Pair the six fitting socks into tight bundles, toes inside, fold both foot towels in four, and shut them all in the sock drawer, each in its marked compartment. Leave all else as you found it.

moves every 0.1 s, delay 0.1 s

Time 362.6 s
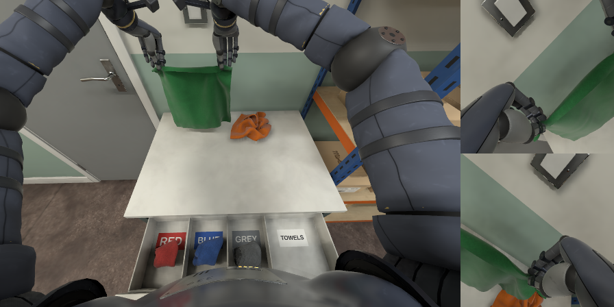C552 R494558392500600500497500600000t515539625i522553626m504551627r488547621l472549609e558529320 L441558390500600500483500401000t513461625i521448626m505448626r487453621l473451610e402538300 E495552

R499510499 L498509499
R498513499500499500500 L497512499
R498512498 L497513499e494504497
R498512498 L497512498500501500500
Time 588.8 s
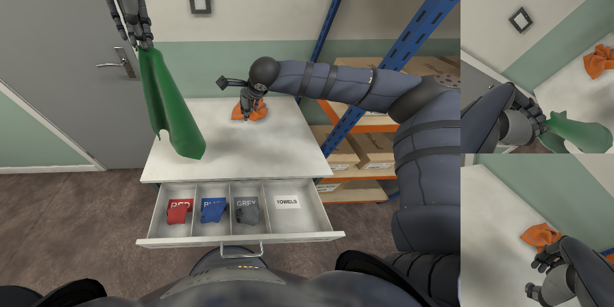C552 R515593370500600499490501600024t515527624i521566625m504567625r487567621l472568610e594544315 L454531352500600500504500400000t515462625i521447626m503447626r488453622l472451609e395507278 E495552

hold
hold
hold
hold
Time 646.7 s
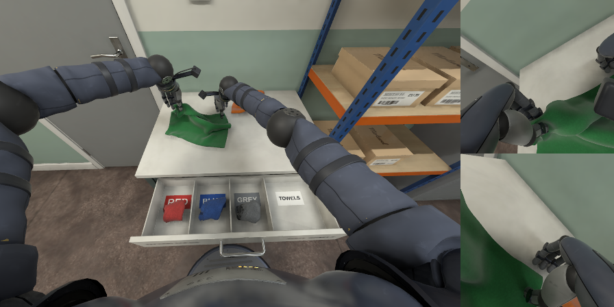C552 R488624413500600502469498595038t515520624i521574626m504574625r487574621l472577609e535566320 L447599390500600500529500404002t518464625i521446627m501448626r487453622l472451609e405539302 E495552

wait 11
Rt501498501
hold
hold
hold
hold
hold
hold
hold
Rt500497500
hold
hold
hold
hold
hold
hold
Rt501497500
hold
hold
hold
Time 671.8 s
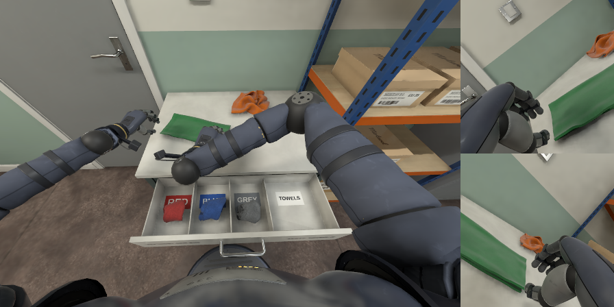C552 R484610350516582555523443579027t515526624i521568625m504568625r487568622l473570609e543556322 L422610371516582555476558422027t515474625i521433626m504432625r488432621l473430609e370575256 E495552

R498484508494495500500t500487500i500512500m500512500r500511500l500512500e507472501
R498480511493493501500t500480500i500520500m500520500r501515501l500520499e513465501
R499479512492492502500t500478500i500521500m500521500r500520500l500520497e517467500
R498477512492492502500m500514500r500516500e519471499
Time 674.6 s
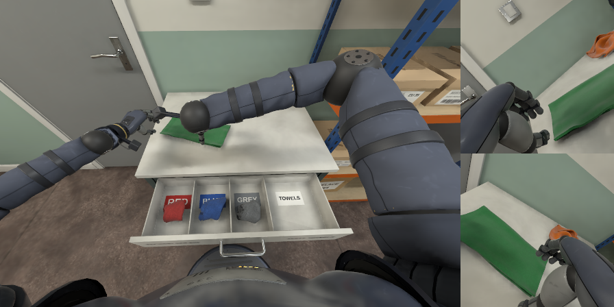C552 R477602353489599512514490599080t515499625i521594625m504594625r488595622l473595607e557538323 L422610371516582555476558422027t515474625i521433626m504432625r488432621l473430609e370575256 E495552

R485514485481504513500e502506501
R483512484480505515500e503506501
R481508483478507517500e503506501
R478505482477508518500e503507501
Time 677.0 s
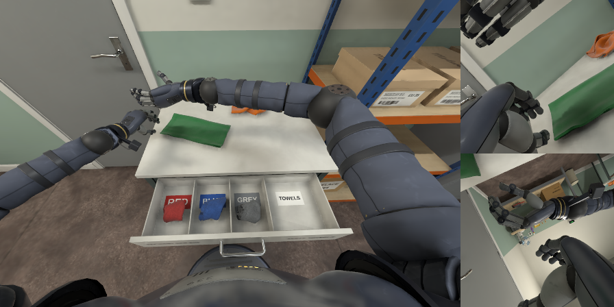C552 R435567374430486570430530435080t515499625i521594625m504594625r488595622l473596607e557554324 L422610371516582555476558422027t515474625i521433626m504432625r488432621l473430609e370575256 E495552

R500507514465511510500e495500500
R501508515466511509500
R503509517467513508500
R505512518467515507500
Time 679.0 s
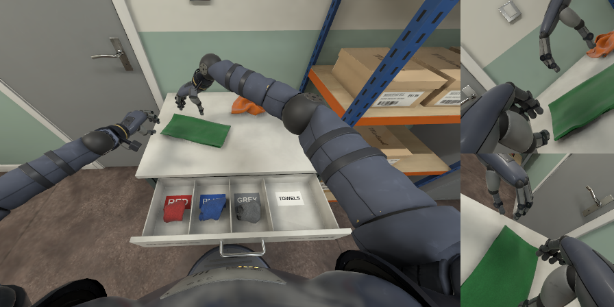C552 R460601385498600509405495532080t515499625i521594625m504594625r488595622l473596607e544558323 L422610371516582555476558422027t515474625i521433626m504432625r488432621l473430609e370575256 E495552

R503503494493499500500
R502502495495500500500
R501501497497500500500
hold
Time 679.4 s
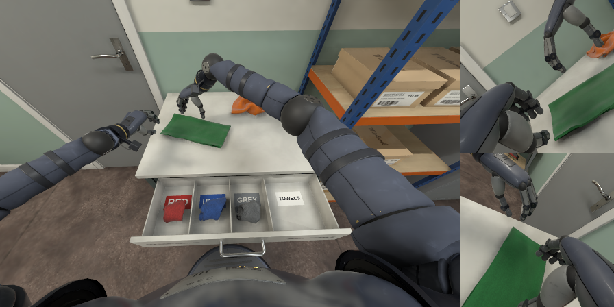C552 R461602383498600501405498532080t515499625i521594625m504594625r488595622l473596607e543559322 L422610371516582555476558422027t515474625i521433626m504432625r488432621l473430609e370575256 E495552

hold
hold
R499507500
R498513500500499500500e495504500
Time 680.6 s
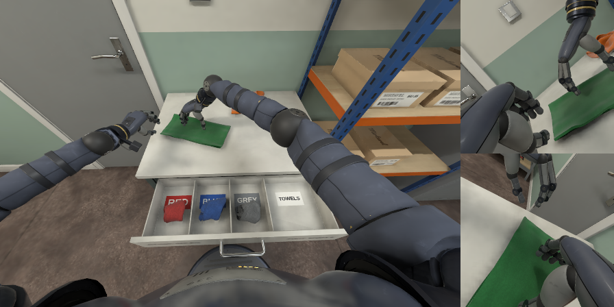C552 R460621383498600500404498529080t515499625i521594625m504594625r488595622l473596607e538567320 L422611371516582555476558422027t515474625i521433626m504432625r488432621l473430609e370575256 E495552

R500508500
R499502500
hold
hold
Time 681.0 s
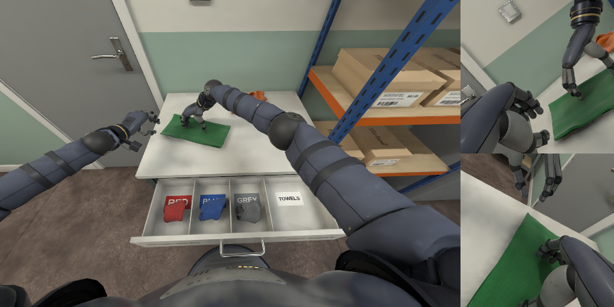C552 R460623383498600500404498529080t515499625i521594625m504594625r488595622l473596607e537568320 L422611371516582555476558422027t515474625i521433626m504432625r488432621l473430609e370575256 E495552

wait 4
R500499500
hold
hold
hold
R500501500
R500502500
R500503500
R500503500
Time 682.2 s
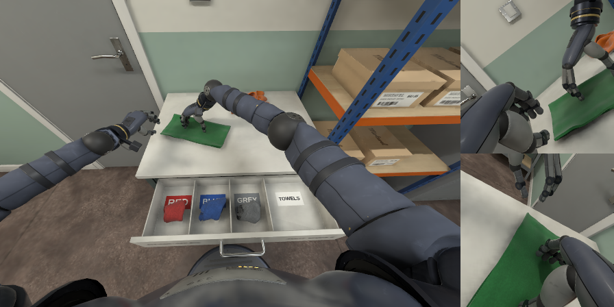C552 R460623383498600500404498529080t515499625i521594625m504594625r488595622l473596607e537569320 L422611371516582555476558422027t515474625i521433626m504432625r488432621l473430609e370575256 E495552

R501503499
R501503499
R500503500
hold
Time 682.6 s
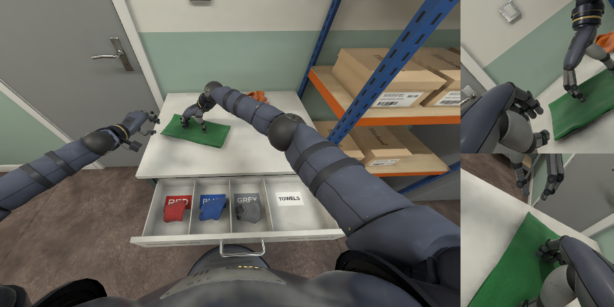C552 R460624383498600501404498529080t515499625i521594625m504594625r488595622l473596607e536569319 L422611371516582555476558422027t515474625i521433626m504432625r488432621l473430609e370575256 E495552

R500502500
L500500500
Ri501500500
Rt499500500
Rm500501500
Ri500501500
R501503500
Rt500501500
R501504500
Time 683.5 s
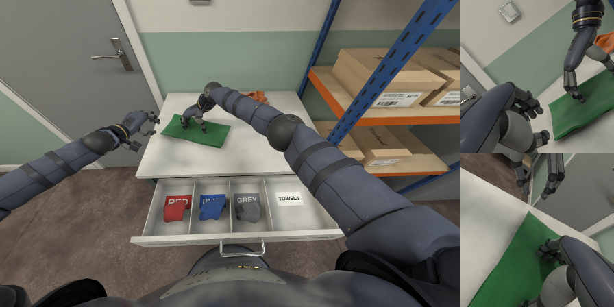C552 R460625383498600501404498529080t515499624i521594625m504594625r488595622l473596607e536569320 L422611371516582555476558422027t515474625i521433626m504432625r488432621l473430609e370575256 E495552

hold
hold
R500504500
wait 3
Rt500506500i500495500m500495500r500495500l500488503
hold
Ri500494500m500495500r500495500l500491501
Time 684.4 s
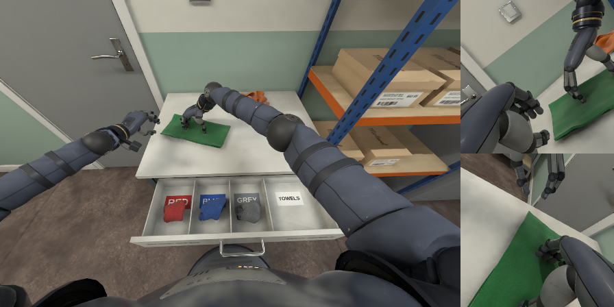C552 R460625383498600501404498529075t515501624i521591625m504591625r488591622l473586609e536570320 L422611371516582555476558422027t515474625i521433626m504432625r488432621l473430609e370575256 E495552

Rt500506500i500494500m500495500r500495500l500495500
Rt500506500i500494500m500495500r500495500l500496500
Rt500506500i500494500m500495500r500495500l500495500
Rt500506500i500494500m500495500r500495500l500495500
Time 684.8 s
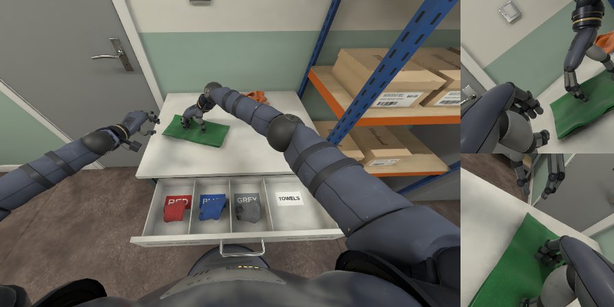C552 R460625383498600501404498529066t515505624i521586625m504586625r488585622l473579609e536570320 L422611371516582555476558422027t515474625i521433626m504432625r488432621l473430609e370575256 E495552

Rt500507500i500494500m500495500r500495500l500495500
Ri500495500m500495500r500495500l500495500
Rt501507500i500495500m500495500r500495500l500495500
R501505500i500495500m500496500r500495500l500495500
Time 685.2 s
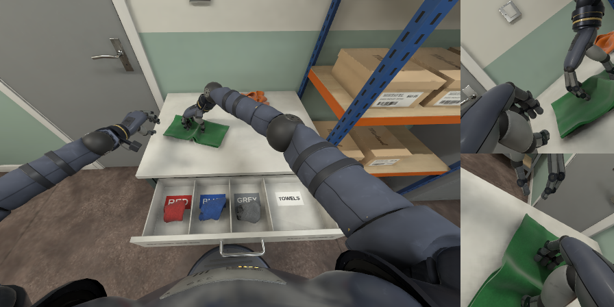C552 R460625383498600501404498529056t514509624i521580625m504580625r488579622l472573609e536570320 L422611371516582555476558422027t515474625i521433626m504432625r488432621l473430609e370575256 E495552

Rt501507500i500495500m500496500r500495500l500495500
R501504500i500495500m500496500r500495500l500495500
Rt500506500i500495500m500496500r500495500l500495500
Rt500506500i500495500m500496500r500495500l500495500
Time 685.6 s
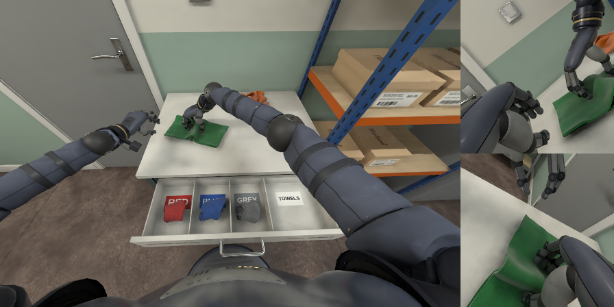C552 R459625383498600501404498529047t515513624i521575625m504576625r488573622l472566609e536570320 L422611371516582555476558422027t515474625i521433626m504432625r488432621l473430609e370575256 E495552

Ri500495500m500496500r500495500l500495500
Rt501506501i500495500m500496501r500495500l500495500
Ri500495500m500496501r500495500l500495500
Rt501506500i500495500m500496500r500495500l500495500
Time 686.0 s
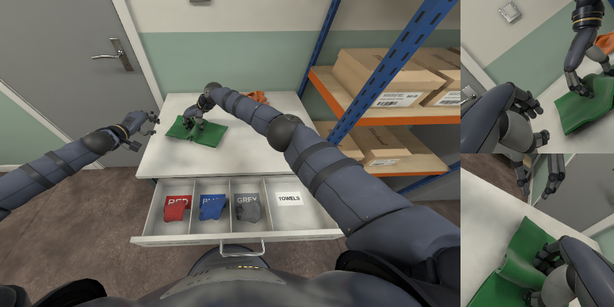C552 R459625383498600501404498529039t515517625i521570625m504570625r488567622l472560609e536570320 L422611371516582555476558422027t515474625i521433626m504432625r488432621l473430609e370575256 E495552

Rt500507500i500495500m500495500r500495500l500495500
R501504501t500508500i500495500m500495500r500494500l500495500
Ri500494500r500494500l501494500
Rt500508500i500494500m500495500r500494500l501494500
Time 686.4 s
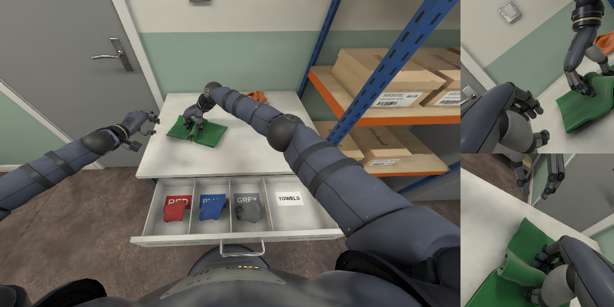C552 R460625383498600501404498529029t515521625i521565626m504565625r488560622l472553609e536569320 L422611371516582555476558422027t515474625i521433626m504432625r488432621l473430609e370575256 E495552

Rt500509499i500494499m500496500r500494499
Rt500509499i500494499m500496500r500494499
Rt500509500i500494500m500496501r500494500
Rt501505500m500496501r500495500
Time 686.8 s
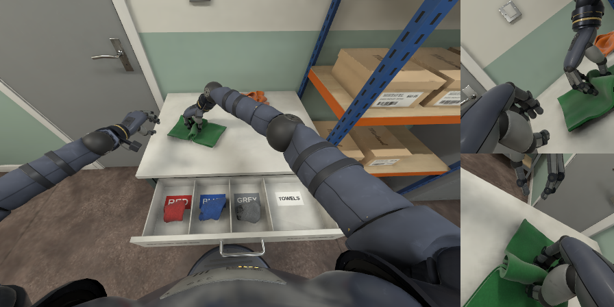C552 R460625383498600501404498529018t514527625i521560626m504560625r488554622l473549609e536569320 L422611371516582555476558422027t515474625i521433626m504432625r488432621l473430609e370575256 E495552

R501504500t501502499i500494499m500495500r500494500
Ri500492499m500494500r500495499
Rm500494499
Ri500493499m500494499
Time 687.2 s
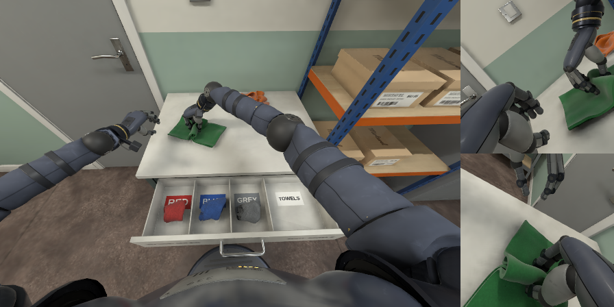C552 R459625383498600501404498529014t514525625i521555626m504554626r487548622l473549609e536569319 L422611371516582555476558422027t515474625i521433626m504432625r488432621l473430609e370575256 E495552

Ri500498499m500494499
R502504500
Rt500507499i499497499m500499499
Rt502520495i499489496m500496497
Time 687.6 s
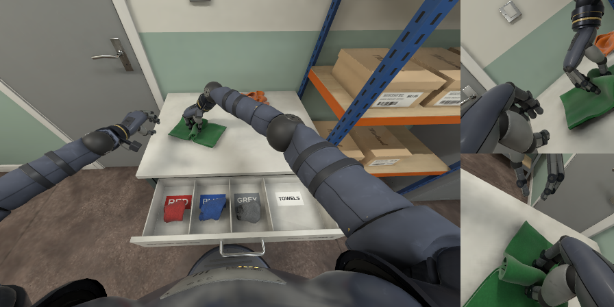C552 R459625383498600501404498529013t514524625i521554626m504552626r488548621l473549609e536569319 L422611371516582555476558422027t515474625i521433626m504432625r488432621l473430609e370575256 E495552

Rt503533489i498483493m501492496
Rt505541483i498479490m501489495
Ri499479490
Rt506538483i501478490m501489494
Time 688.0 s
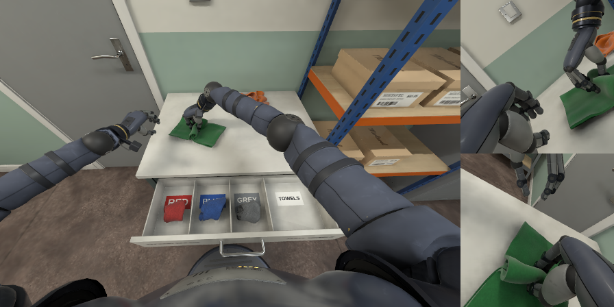C552 R460624383498600501404498529007t514530624i521552626m504552626r487548622l473549609e536569320 L422611371516582555476558422027t515474625i521433626m504432625r488432621l473430609e370575256 E495552

Rt505538483i498477490m501488494
Rt505539483m500487494
Rt505540482i498477489
Rt506541482i497477489m502486494
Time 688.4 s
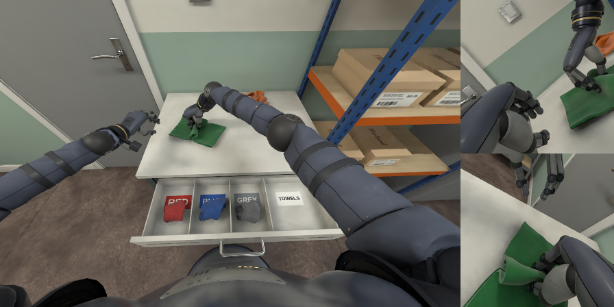C552 R459624383498600501404498529006t514529625i521550626m502550625r488548621l473549609e536569320 L422611371516582555476558422027t515474625i521433626m504432625r488432621l473430609e370575256 E495552

Rt506542481
hold
Rt505543481m500487493
Ri496478489
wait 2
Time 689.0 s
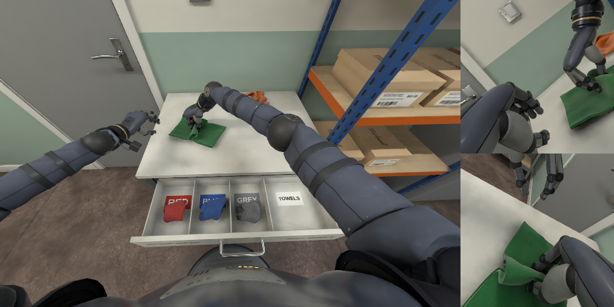C552 R460624383498600501404498529006t515529625i522550626m504550626r488548621l473549609e536569320 L422611371516582555476558422027t515474625i521433626m504432625r488432621l473430609e370575256 E495552

R501504500
hold
R501505500
hold
hold
hold
hold
R501504500
hold
hold
R501505500
hold
hold
hold
R501504500
hold
hold
R501505500
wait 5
R501498500
R501491500
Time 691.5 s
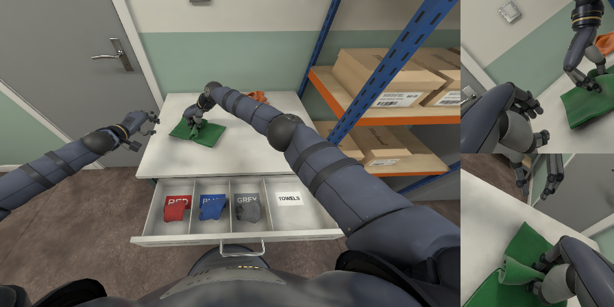C552 R460624383498600501404498529006t515529625i522550626m504550627r488548621l473549609e537569320 L422611371516582555476558422027t515474625i521433626m504432625r488432621l473430609e370575256 E495552

R501487500
R501483500
R501481500e504488504
R501482500e504487504
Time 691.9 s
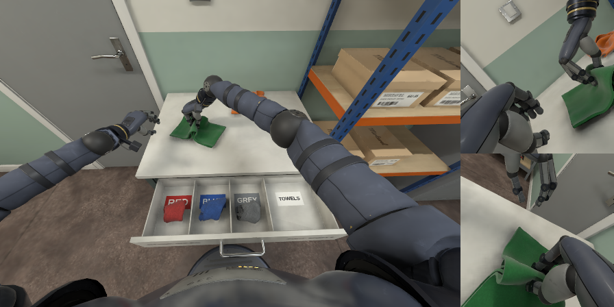C552 R460617383498600501404498529006t515529625i522550626m504550627r488548621l473549609e539565321 L422610371516582555476558422027t515474625i521433626m504432625r488432621l473430609e370575256 E495552

R502483500e505489503
R502482499
R502480499499501500500
R502479499499502499500
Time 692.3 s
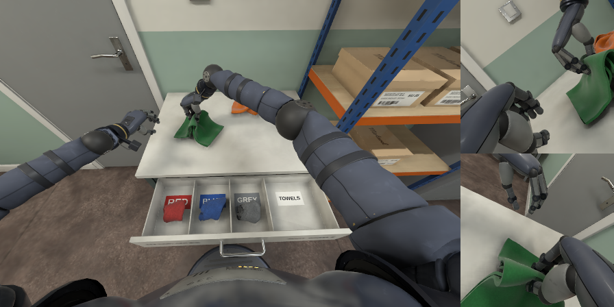C552 R461608383498600500404498530006t515529625i522550626m504550627r488548621l473549609e541560322 L422610371516582555476558422027t515474625i521433626m504432625r488432621l473430609e370575256 E495552

R503477499500502499500
R504476498500503499500
R505475498500503499500
R505476497500503500500
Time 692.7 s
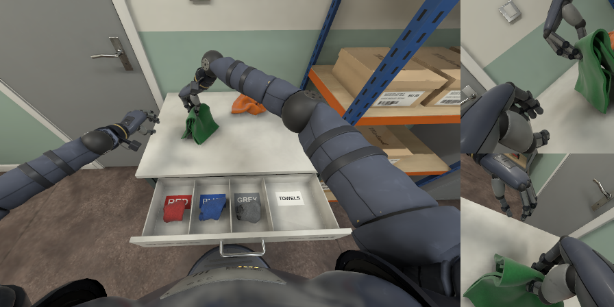C552 R462598382500600500406500533006t515529625i522550626m504550627r488548621l473549609e544555323 L422610371516582555476558422027t515474625i521433626m504432625r488432621l473430609e370575256 E495552

R506479497499503500500
R507484497499504499500
R508489499500504499500
R510494499500505500500
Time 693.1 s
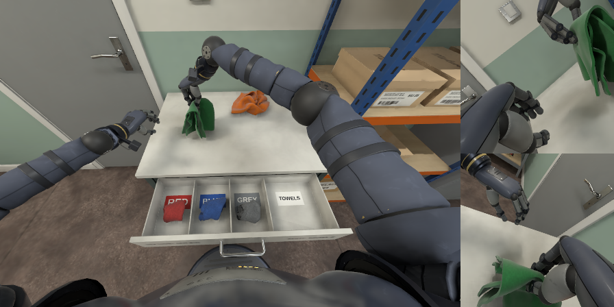C552 R465591381500600500408500539006t514529625i522550626m504550627r488548621l473549609e549551323 L422610371516582555476558422027t515474625i521433626m504432625r488432621l473430609e370575256 E495552

R513496499500506500500
R516497499500506500500
R519497499500506500500
R522497499500506500500
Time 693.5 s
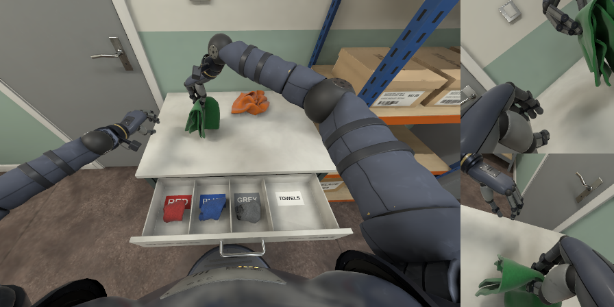C552 R472589381500600500412500547006t514530625i522550626m504550627r488548621l473549609e557550324 L422610371516582555476558422027t515474625i521433626m504432625r488432621l473430609e370575256 E495552

R524497499499506500500
R526498499499507499500
R528498500500507499500e526495497
R529499500500506500500e527494496
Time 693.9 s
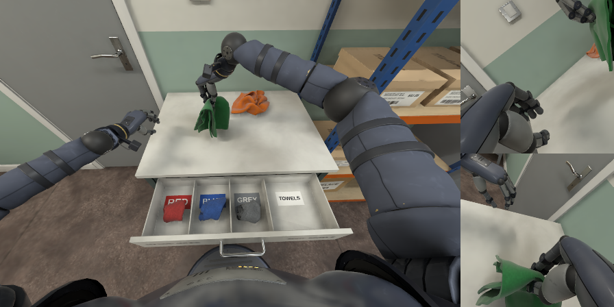C552 R483589381501600500417501556006t513530625i522550626m504550627r488548621l473549609e569549323 L422610371516582555476558422027t515474625i521433626m504432625r488432621l473430609e370575256 E495552

R530499500500506500500
R529499500500507500500
R528498500500507500500
R527499500499506500500
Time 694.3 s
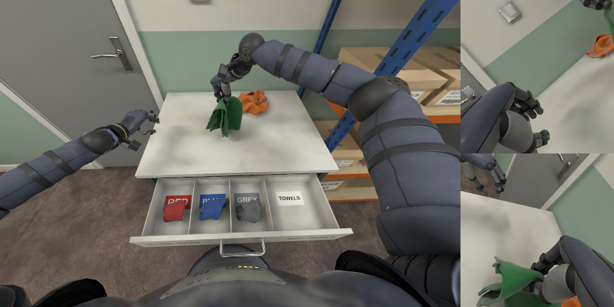C552 R496588381500600500423500564005t513530625i522550626m504550627r487548621l473549609e580548321 L422610371516582555476558422027t515474625i521433626m504432625r488432621l473430609e370575256 E495552

R526499500499507500500
R525500500500508500500
R524500501500508499500
R523499502500509499500
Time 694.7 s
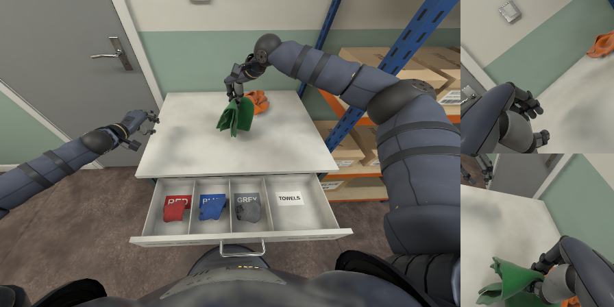C552 R507588381500600499431501572005t512530625i522550626m504551627r487548622l473549609e589548318 L422610371516582555476558422027t515474625i521433626m504432625r488432621l473430609e370575256 E495552

R522499503500509500500e516495492
R523500503500509500500
R523501503500509500500
R522500504500508500500
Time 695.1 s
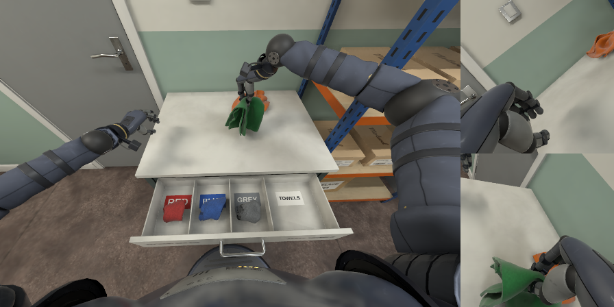C552 R517588382500600500441500581005t511530625i522550626m504551627r487548622l473549609e595546315 L422610371516582555476558422027t515474625i521433626m504432625r488432621l473430609e370575256 E495552

R522501504499508499500
R521500504500509499500
R521500504500509500500t509542481
R521500504500508500500
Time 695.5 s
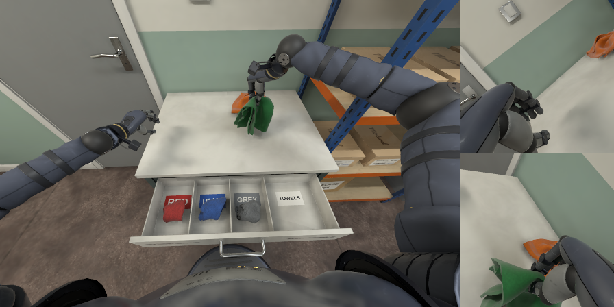C552 R527588384500600499452501588005t510530625i522550625m504551627r487548622l473549609e600546312 L422610371516582555476558422027t515474625i521433626m504432625r488432621l473430609e370575256 E495552

R521501503500508500500
R520501502500508500500
R520501502500508500500e509498494
R519501502500508500500e508495494
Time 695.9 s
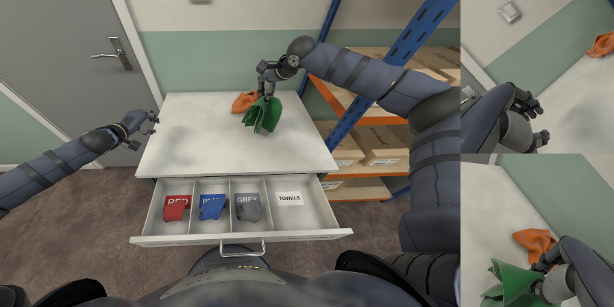C552 R536589386500600499463501593005t510530625i522549625m504551627r487548622l473549609e604547309 L422610371516582555476558422027t515474625i521433626m504432625r488432621l473430609e370575256 E495552

R519500501500508499500e508498494
R519501500500507499500t510542481e508500494
R518501500500507500500
R517501500500507500500
